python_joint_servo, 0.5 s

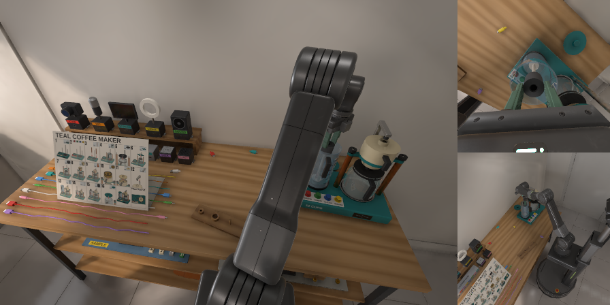R joints 19 50 53 0 77 -59, 640 -272 264, -1 0 -100, 63 -77 -1, 40. Torso joints 529. Base. Camera -83 12 780, 76 12 -64, 15 -99 0
arm.servo_j([0.337, 0.877, 0.933, 0.000, 1.335, -1.023])
arm.gripper.move(0.040)
torso.move(0.529)
base.move(0.000, 0.000, 0.000)

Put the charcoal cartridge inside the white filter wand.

arm.servo_j([0.336, 0.962, 1.012, 0.000, 1.172, -1.022])
arm.gripper.move(0.030)
base.move(0.000, 0.000, 0.001)
